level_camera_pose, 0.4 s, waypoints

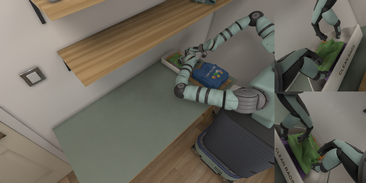R 368 862 1033, -20 97 16, -81 -25 53, 35, tips 13 15 105, 18 63 105, 3 63 105. L 301 890 962, 0 98 18, 30 17 -94, 29, tips 13 -19 104, 18 -60 106, 3 -60 105. Base. Camera 1720, -5 78 62, 100 7 0
R592716508480597516419475553035t500500500i500500500m500500500 L575723490500598518530517406029t500500500i500500500m500500500 B500500500

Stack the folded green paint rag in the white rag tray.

R592716508480597516419475553036 L575724491500598518530517406029
